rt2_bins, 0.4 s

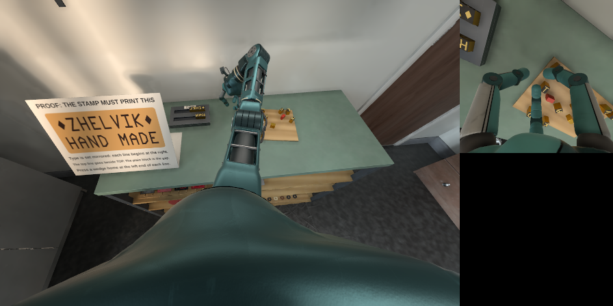R 671 -80 82, 14 5 -99, -2 -100 -6, 28, tips 0 -22 153, 19 11 152, -19 11 153. Base. Camera 97 -7 599, 50 -5 -86, -11 -99 0

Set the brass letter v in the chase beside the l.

0 128 44 127 105 106 122 206 128 128 128 128 128 128 128 128 128 128 128 128
